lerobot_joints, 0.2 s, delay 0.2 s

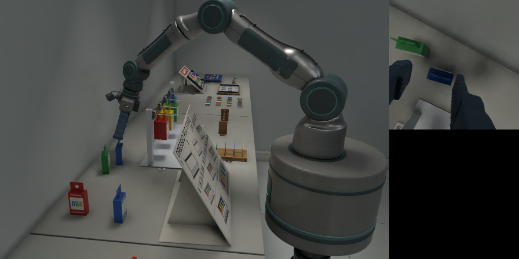R joints 10 52 76 14 37 140, 756 -86 124, 28 10 -95, 34 -94 0, 63. Torso joints 220. Base. Camera 127 1090 611, 25 -90 -34, -96 -27 1
{"j1.pos": 9.5, "j2.pos": 51.9, "j3.pos": 76.5, "j4.pos": 13.9, "j5.pos": 37.0, "j6.pos": 140.4, "grip.pos": 70, "t1.pos": 220.1, "forward.pos": 0.0, "left.pos": 0.0, "turn_left.pos": 0.0}

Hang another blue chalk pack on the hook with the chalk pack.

{"j1.pos": 10.1, "j2.pos": 54.0, "j3.pos": 77.6, "j4.pos": 14.9, "j5.pos": 34.0, "j6.pos": 139.5, "grip.pos": 70, "t1.pos": 220.0, "forward.pos": 0.1, "left.pos": 0.0, "turn_left.pos": 0.0}
